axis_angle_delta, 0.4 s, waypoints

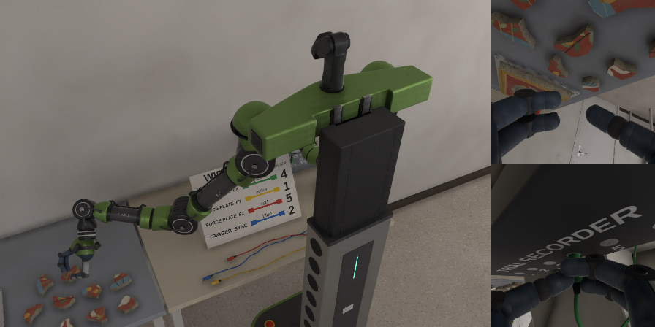R 509 -20 70, -55 50 -67, -68 -73 1, 0, tips 0 -8 128, 12 -2 128, -12 13 132. L 314 846 143, -11 68 -72, -92 -34 -18, 23, tips 0 21 130, 12 -19 131, -12 -19 131. Base. Camera -891 757 1487, 68 -35 -65, -48 -88 -3

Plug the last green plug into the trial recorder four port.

right position: 0.3 -0.3 1.0; rotation: 1.00 0.06 0.06 0.1; gripper: 2.1; thumb: 0.0 -1.1 0.1; index: 0.0 1.9 0.2; middle: 0.0 0.8 0.0
left position: 6.6 -9.2 4.8; rotation: 0.82 -0.55 -0.15 18.8; gripper: 2.2; thumb: 0.0 0.0 0.0; index: 0.0 0.0 0.0; middle: 0.0 -0.1 0.0
base: 0.0 0.0 0.0
